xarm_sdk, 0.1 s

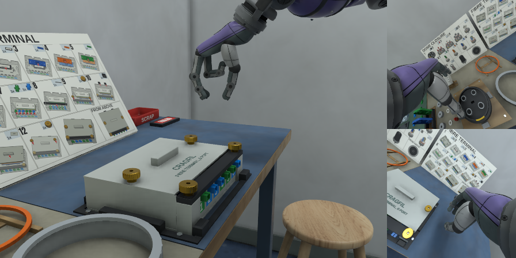R 400 -221 145, 0 0 -100, 100 7 0, 29, tips 15 24 124, 24 69 125, 6 69 125, -10 40 66. L 412 353 255, 0 0 -100, -100 0 0, 96, tips 15 12 123, 21 -106 124, 4 -106 125, -13 -107 122. Base. Camera 156 400 245, 41 -88 -25, -91 -42 -1
right.set_servo_cartesian([400.0, -220.9, 145.1, 179.9, 0.1, 93.9])
right.set_gripper_position(258)
right.move_thumb(15.0, 24.5, 124.0)
right.move_index(24.1, 68.6, 125.0)
right.move_middle(5.9, 68.6, 124.8)
right.move_ring(-10.1, 40.3, 65.8)
left.set_servo_cartesian([411.6, 352.9, 255.3, -180.0, 0.0, -90.0])
left.set_gripper_position(850)
left.move_thumb(15.0, 12.0, 123.1)
left.move_index(21.1, -105.7, 124.2)
left.move_middle(3.9, -106.2, 125.3)
left.move_ring(-12.6, -106.9, 121.5)
base.move(0.0, 0.0, 0.0)

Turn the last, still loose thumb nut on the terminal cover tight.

right.set_servo_cartesian([394.8, -275.1, 151.1, 179.9, 0.1, 91.4])
right.set_gripper_position(257)
right.move_thumb(14.5, 23.9, 123.9)
right.move_index(24.0, 68.6, 125.0)
right.move_middle(6.0, 68.6, 124.8)
right.move_ring(-10.1, 40.3, 65.1)
left.set_servo_cartesian([411.5, 352.9, 255.0, -180.0, 0.1, -90.0])
base.move(0.0, -0.2, 0.0)
